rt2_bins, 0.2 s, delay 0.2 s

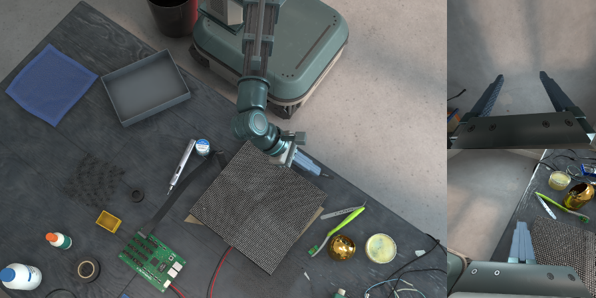R 504 -595 783, 72 22 -66, 29 -96 0, 0. L 793 169 701, 0 0 -100, 0 100 0, 80. Camera 537 -981 1944, -21 24 -95, 80 60 -2

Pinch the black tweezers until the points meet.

0 128 128 121 125 138 128 255 128 128 128 128 128 128 0
